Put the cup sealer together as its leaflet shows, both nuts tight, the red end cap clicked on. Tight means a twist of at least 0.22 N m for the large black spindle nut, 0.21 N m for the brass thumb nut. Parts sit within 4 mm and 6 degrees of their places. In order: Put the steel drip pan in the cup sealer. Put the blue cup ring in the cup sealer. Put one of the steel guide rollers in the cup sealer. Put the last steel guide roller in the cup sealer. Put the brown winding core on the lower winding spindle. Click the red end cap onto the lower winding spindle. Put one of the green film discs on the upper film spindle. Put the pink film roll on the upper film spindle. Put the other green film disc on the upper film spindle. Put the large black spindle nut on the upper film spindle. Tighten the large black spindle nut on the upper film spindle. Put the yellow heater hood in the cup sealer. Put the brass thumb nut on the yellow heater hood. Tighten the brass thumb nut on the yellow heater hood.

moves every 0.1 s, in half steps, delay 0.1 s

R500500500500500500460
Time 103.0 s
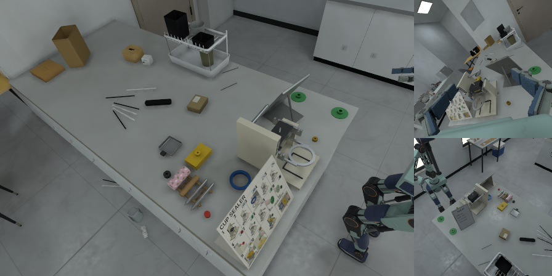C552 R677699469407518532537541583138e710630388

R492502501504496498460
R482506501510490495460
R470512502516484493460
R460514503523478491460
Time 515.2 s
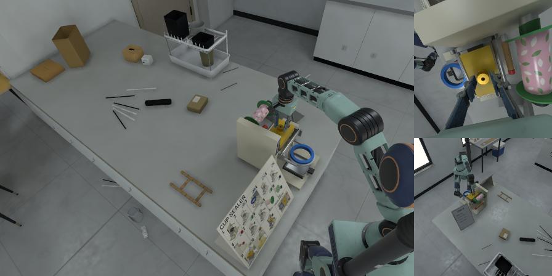C552 R556746448500600500420500560039e591659370

R500502500500392500500
R502500500500392500500
R500500500498392500500
R500500500498392500500
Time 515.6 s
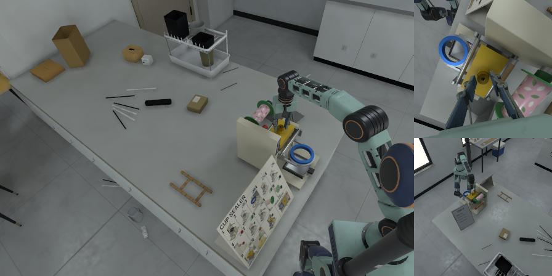C552 R556746448500600500402500482039e595659372

R500500500500392500500
R500500500500390500500
R500500500500392500500
R500500500498392500500
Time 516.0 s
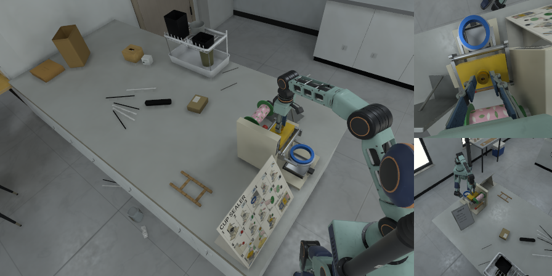C552 R556746448501600499447500415039e599660374

R500500500498394500500
R500500500500394502500
R500500500500392502500
R500500500500392500500
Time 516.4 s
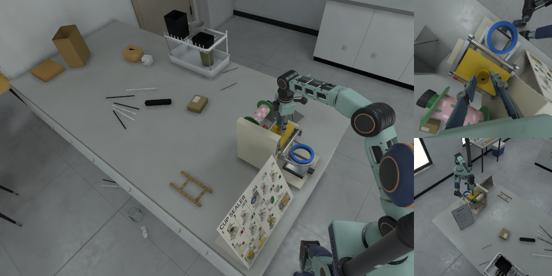C552 R556746448501600499516499401039e603661376

R500502500500416500500
R500500500500460500500
R500500500500490500500
R498500500
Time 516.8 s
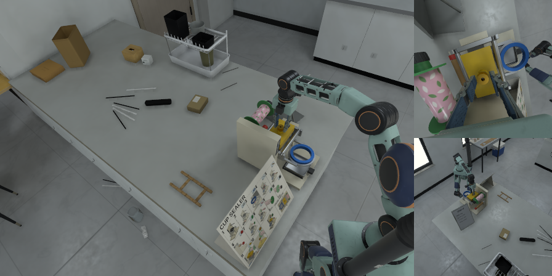C552 R556746448500600500575499434039e606662378

R500500500500500500475
hold
hold
hold
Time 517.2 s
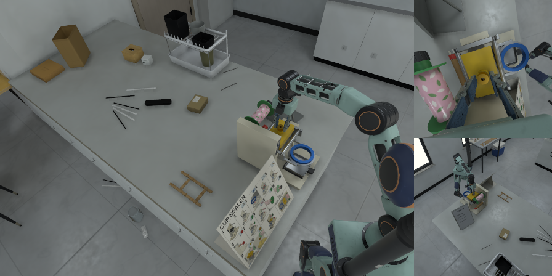C552 R556746448500600499576499435031e606662378

hold
hold
R500500498500526500500
R500500498500570500500
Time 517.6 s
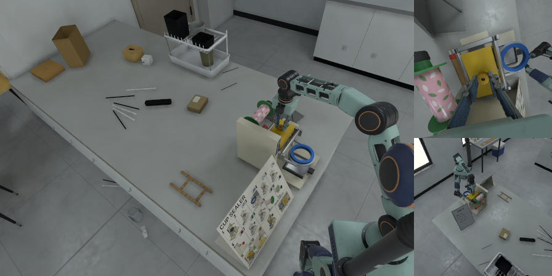C552 R556746448500600500576499435028e606662378

R500500498500600500500
R500500500500610500500
R500500500500610500500
R500500500500610500500
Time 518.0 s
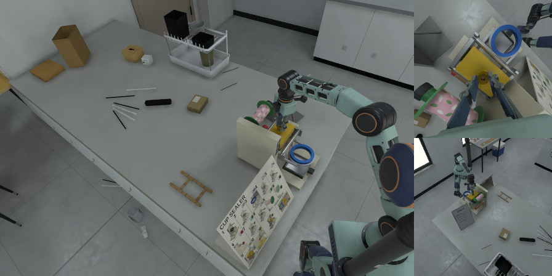C552 R556746448500600499531499405028e603661376

R500500500500610500500
R500500500500610500500
R500500500500608498500
R500500500500608498500
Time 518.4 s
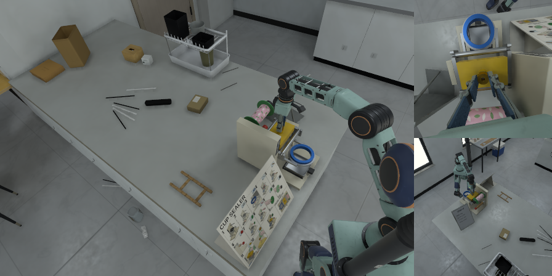C552 R556746448500600499441499420028e599660374

R500500500500610500500
R500500500502610498500
R500500500502610498500
R500500500500608498500
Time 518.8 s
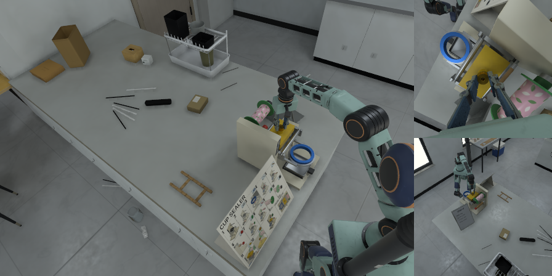C552 R556747448500600499400500490028e595660372

R500500500500610498500
R500500500500610498500
R502500500500610498500
R502500500500610498500
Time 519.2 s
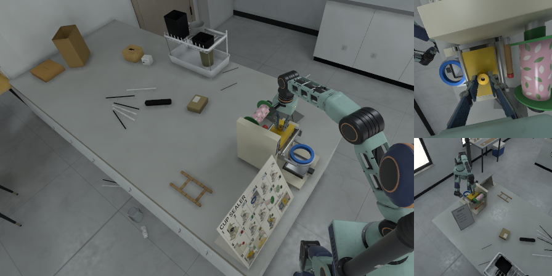C552 R556747448500600499419501559028e591660370

R502500500500608498500
R502500500500610498500
R502500498500610498500
R502500498500608498500
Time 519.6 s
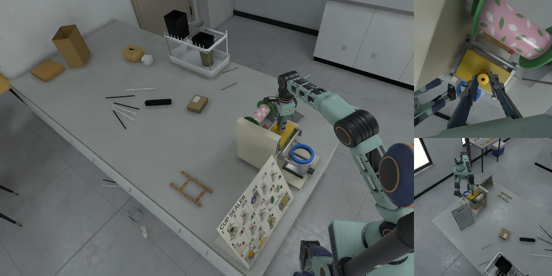C552 R556747448500600499500501600028e587661368

R502500498500610498500e471510488
R502500498500610498500
R502500498500586498500
R502500498500542498500
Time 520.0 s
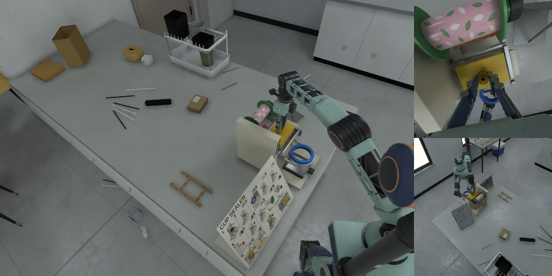C552 R556747448500600499573501568028e581662366

hold
hold
R502500498500500498511
hold
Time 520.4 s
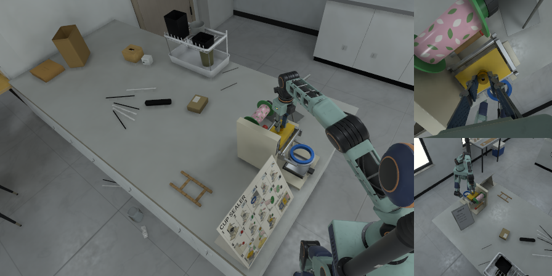C552 R556747448500600499585501553028e580663366

R500500498500498498500
hold
R500500500500492500500
R500500500500456500500
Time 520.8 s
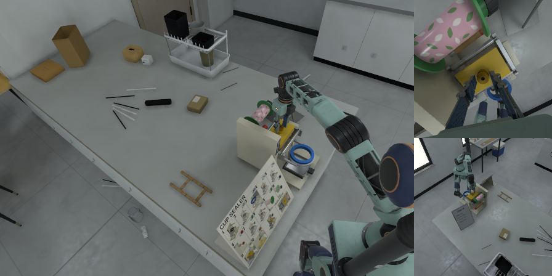C552 R556747448500600499585500553039e580663365

R500500500500420500500
R500500500498402500500
R500500500498398500500
R500500500500398500500
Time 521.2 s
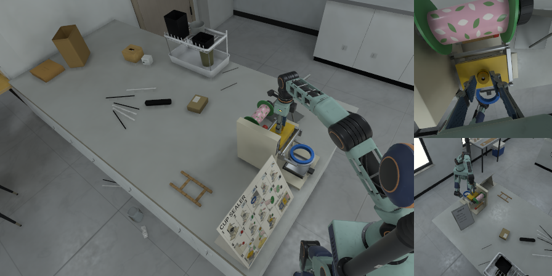C552 R556747448500600499557500582039e583662367

R500498500500400502500
R500500500500400502500
R500500502500400500500
R500500500500400500500
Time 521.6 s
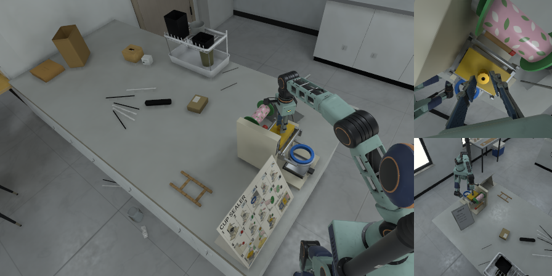C552 R556747448500600499473501596039e587660368

R500500500498400500500
R502500500498398500500
R500500500500400500500
R500500500500400500500
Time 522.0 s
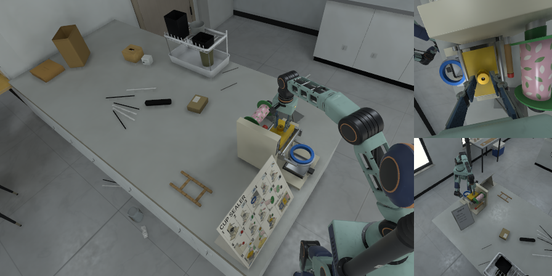C552 R556747448500600499413501550039e591660370

R500500500498398500500
R500502500498400500500
R500500500500400500500
R500500500500398502500
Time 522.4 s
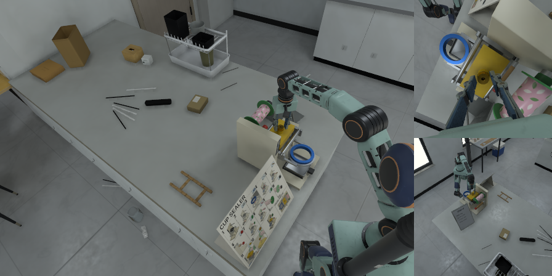C552 R556747448501600499401501486039e595660372

R500500500498398500500
R500500500500400500500
R498500500500400500500
R500498500500398500500
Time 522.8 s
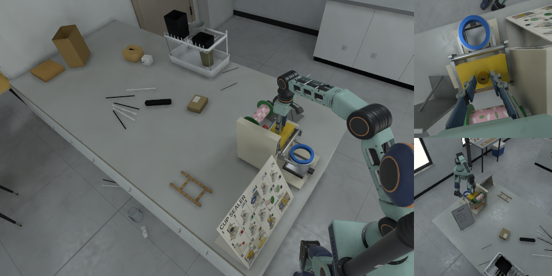C552 R556747448501600499439500421039e599660374

R500502500498398500500
R500500500498398500500
R500500500500406502500
R500500500500442502500
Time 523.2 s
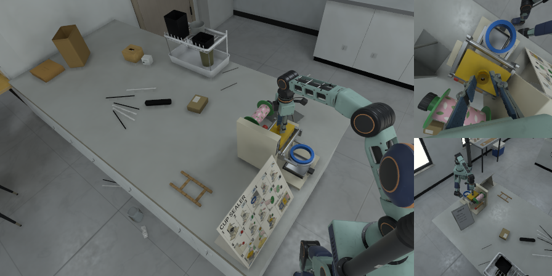C552 R556747448501600499511499401039e603661377

hold
R500500500500498500500
R500500500500500500474
hold
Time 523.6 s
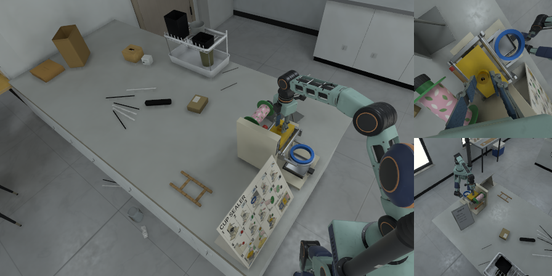C552 R556747448500600499545499411039e605661377

hold
hold
hold
hold
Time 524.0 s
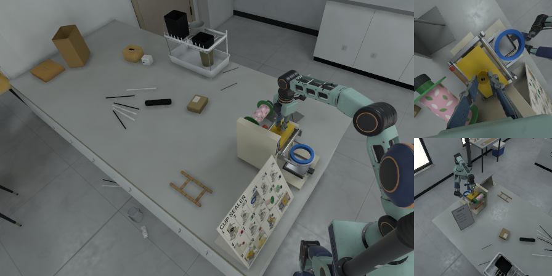C552 R556747448500600499545499411029e605661377

R500500500500508500500
R500500500500544500500
R500500500500580500500
R500500500500598498500
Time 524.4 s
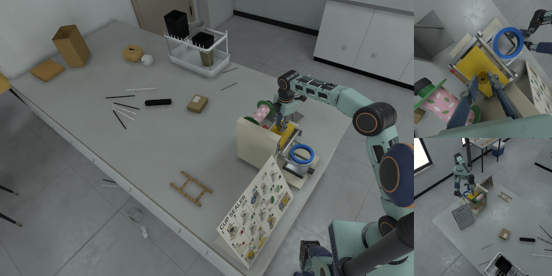C552 R556747448500600499532499405029e604661377

R500500500500602498500
R500500500500602500500
R500500500500600500500
R500500500500600498500
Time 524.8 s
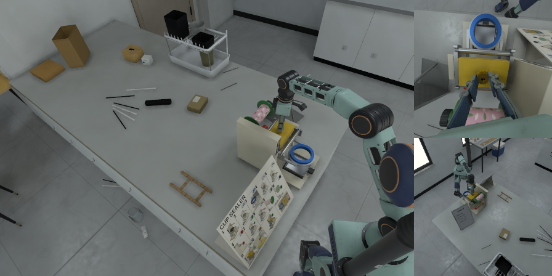C552 R556747448500600499458499409029e600660375

R500500500500600498500
R500500500502602498500
R500500500502604498500
R500500500500600498500
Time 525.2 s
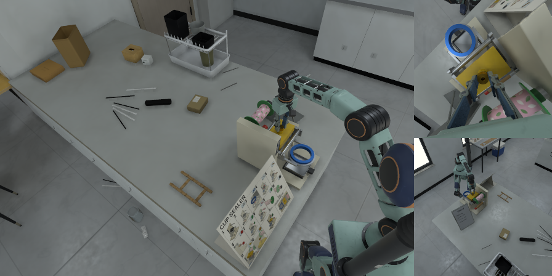C552 R556747448500600499406500465029e596660373

R500500500500600498500
R500500500502602498500
R500500500502602498500
R500500500500600500500
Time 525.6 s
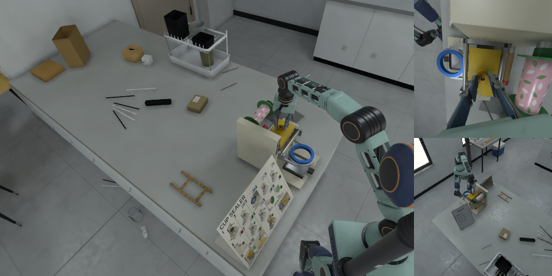C552 R556747448500600499408501540029e592660371

R500500500500602500500
R500500500500602498500
R500500500500602498500
R500500498500602500500
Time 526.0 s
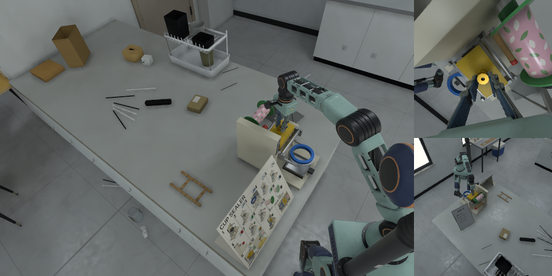C552 R556747448500600499453501589029e588660369

R500500498502600500500
R500500498500590498500
R500500498500580498500
R500500498500570500500
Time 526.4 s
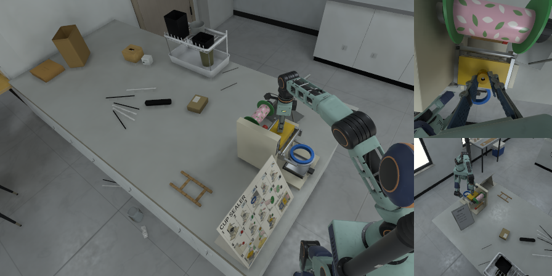C552 R556747448500600499533501594030e585661367

R500500498500558500500
R500500500500534500500
hold
hold
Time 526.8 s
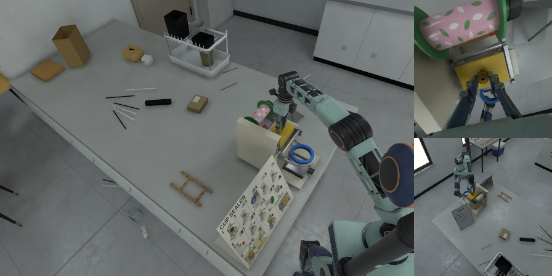C552 R556747448500600499568501574029e583662367

hold
hold
R500500500500502500519
hold
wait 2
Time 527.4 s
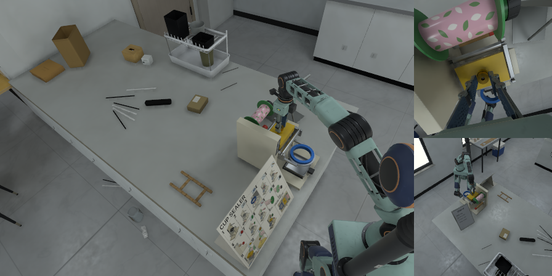C552 R556747448500600499568501573033e583662367

hold
hold
R500488500
R500468500
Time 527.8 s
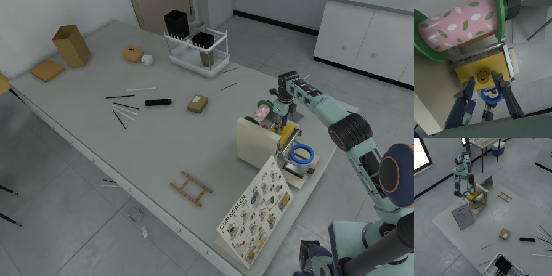C552 R556747448500600499569501573048e582662367

R502448494
R509438483e504478476
R516438465e509462460
R526442444e522446443
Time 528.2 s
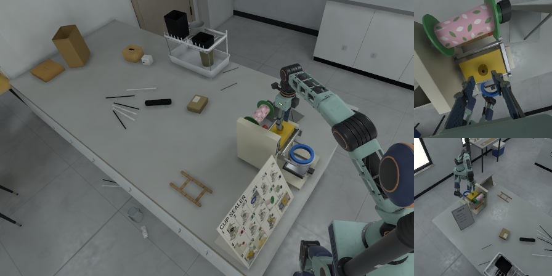C552 R557735446500600499569501573048e584659364

R532446430e532438434
R535450426
R535452428
R534456430
